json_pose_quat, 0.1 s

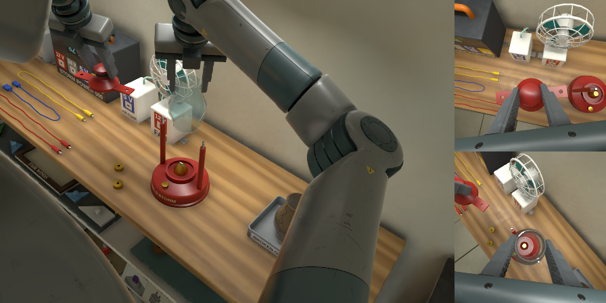R 581 271 318, 30 29 -91, 71 -71 1, 55. L 529 499 268, 37 13 -92, 34 -94 1, 41. Camera 44 -220 793, 61 42 -67, 64 -76 11
{"right": {"position": [0.581, 0.271, 0.318], "rotation": [0.080, -0.902, -0.373, -0.201], "gripper": 0.055}, "left": {"position": [0.529, 0.499, 0.268], "rotation": [0.032, -0.965, -0.171, -0.199], "gripper": 0.041}}

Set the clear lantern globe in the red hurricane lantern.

{"right": {"position": [0.578, 0.281, 0.318], "rotation": [0.086, -0.899, -0.379, -0.203], "gripper": 0.051}, "left": {"position": [0.529, 0.499, 0.269], "gripper": 0.031}}
